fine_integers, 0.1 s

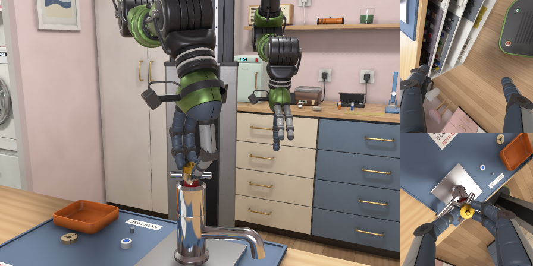R 668 8 185, -18 -10 -98, -85 -49 20, 17, tips 0 -18 145, 12 16 147, -12 16 147. L 254 221 122, 44 0 -90, -90 0 -44, 126, tips 0 75 145, 12 -74 147, -12 -74 147. Base. Camera 1268 41 375, -97 -3 -22, -3 100 0
66764,820,18542,25642,-14834,-1587,1701,0,-1814,14498,1152,1589,14689,-1151,1604,14680,25372,22070,12158,-19704,19695,-4576,12610,0,7517,14543,1151,-7408,14653,-1151,-7408,14653,0,0,0

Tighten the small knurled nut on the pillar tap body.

66794,784,18551,25738,-14749,-1483,304,0,-1614,14398,1152,1389,14589,-1152,1404,14580,25349,22058,12174,-19690,19683,-4589,12610,0,7519,14542,1151,-7410,14652,-1151,-7410,14652,3,5,1
